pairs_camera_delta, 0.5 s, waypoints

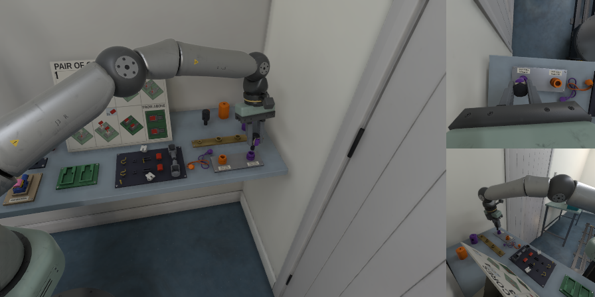R 98 -26 851, 4 89 45, -92 21 -33, 25. Base. Camera 617, 5 -75 -66

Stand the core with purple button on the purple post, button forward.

position x=-5 y=+8 z=-2 rotation rx=-1.9 ry=+7.1 rz=+4.6 grip=-10
